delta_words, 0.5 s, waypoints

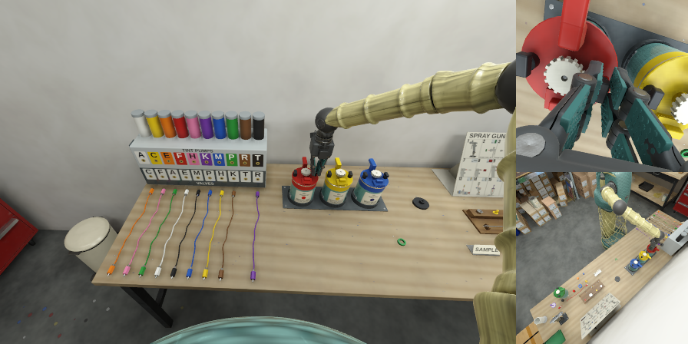R 244 638 698, 0 100 -1, 100 0 -4, 11. Base. Camera 821, 0 68 73, 100 0 0

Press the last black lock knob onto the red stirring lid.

R right 5 down 3 near 2 tipaway 0 close 11 B500500500
